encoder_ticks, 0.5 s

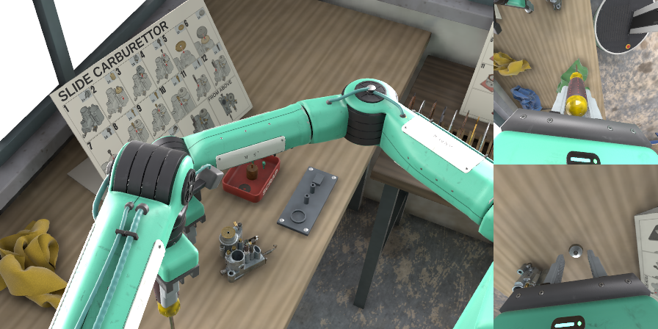R joints 88 16 -89 75 -92 90 -19, 670 -34 39, 0 0 -100, 98 -21 0, 46. L joints 128 40 -94 106 121 -106 -37, 480 185 335, 2 9 -100, -97 24 1, 31. Torso joints 503. Base. Camera 139 433 1053, 40 -51 -76, -79 -61 -1
3053,2232,1031,2906,1004,3069,1834,46,3507,2505,977,3252,3423,841,1629,31,503,0,0,2048

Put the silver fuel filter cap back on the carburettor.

3041,2231,1026,2904,995,3056,1834,46,3507,2505,977,3251,3423,841,1629,0,503,0,0,2048
